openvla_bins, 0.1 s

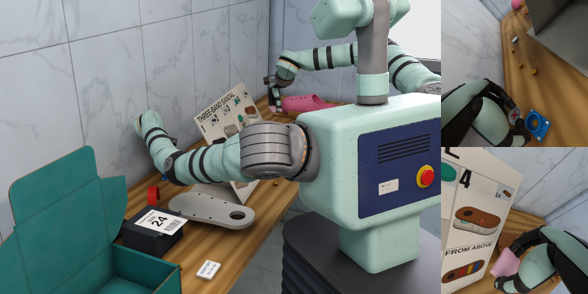R 194 -143 1574, 2 92 40, -19 -39 90, 41, tips 12 11 104, 20 64 105, 6 64 105. L -183 57 1498, 2 92 40, -19 39 -90, 11, tips 15 -22 91, 14 -55 92, 5 -37 57. Base. Camera 695, -2 -92 -40

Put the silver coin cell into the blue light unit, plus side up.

128 128 128 128 128 128 84 128 128 128 128 128 128 128 128 128 129 134 131 128 128 128 23 128 128 128 128 128 128 128 128 128 128 128 128
